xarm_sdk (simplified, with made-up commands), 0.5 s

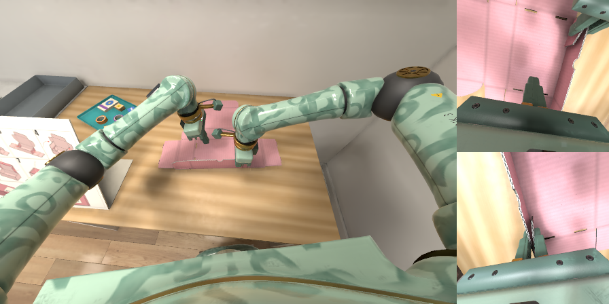R 436 -77 42, 2 8 -100, 99 -12 1, 8. L 522 36 80, -2 -21 -98, -99 12 0, 0. Base. Head -6 57. Camera 167 -8 528, 55 -6 -83, -11 -99 0
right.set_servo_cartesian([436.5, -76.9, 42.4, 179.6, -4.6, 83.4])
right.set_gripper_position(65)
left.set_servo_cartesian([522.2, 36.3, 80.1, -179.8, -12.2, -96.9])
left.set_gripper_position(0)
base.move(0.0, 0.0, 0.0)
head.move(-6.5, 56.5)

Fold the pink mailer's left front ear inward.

right.set_servo_cartesian([400.9, -167.8, 41.0, 179.5, -4.1, 93.0])
right.set_gripper_position(41)
left.set_servo_cartesian([445.5, -19.4, 94.8, -180.5, -10.5, -87.1])
